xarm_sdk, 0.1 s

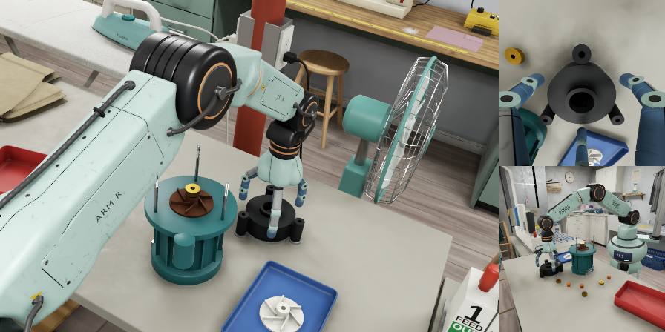R 529 -333 53, 1 0 -100, -49 -87 0, 125, tips 0 -70 147, 61 35 147, -61 35 147. Base. Camera -286 -227 733, 82 -4 -58, 4 -99 13
arm.set_servo_cartesian([529.0, -332.6, 52.5, -179.9, -0.5, -29.4])
arm.set_gripper_position(747)
arm.move_thumb(0.0, -70.4, 146.5)
arm.move_index(61.0, 35.2, 146.5)
arm.move_middle(-61.1, 35.2, 146.6)
base.move(0.0, 0.0, 0.0)

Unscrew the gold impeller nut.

arm.set_servo_cartesian([529.2, -332.6, 83.6, -179.9, -0.4, -29.4])
arm.set_gripper_position(749)
arm.move_thumb(0.0, -70.3, 146.6)
arm.move_index(61.9, 35.2, 146.4)
arm.move_middle(-61.1, 35.3, 146.6)
base.move(-0.2, -0.1, 0.0)
